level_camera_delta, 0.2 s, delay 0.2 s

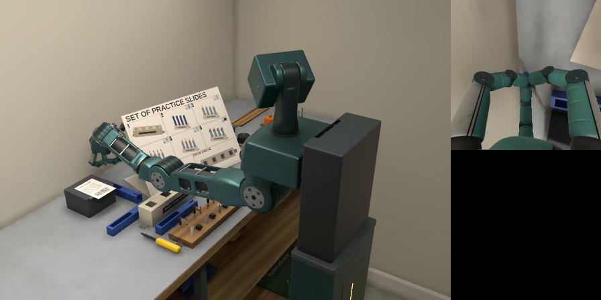R -449 856 1572, -15 91 40, 33 42 -84, 3, tips 0 -4 139, 11 7 138, -11 6 138. Base. Camera 922, -1 46 89, 100 2 0

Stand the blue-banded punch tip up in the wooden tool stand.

R500491500500500500497t500510492i489494491m511493491 B500500500
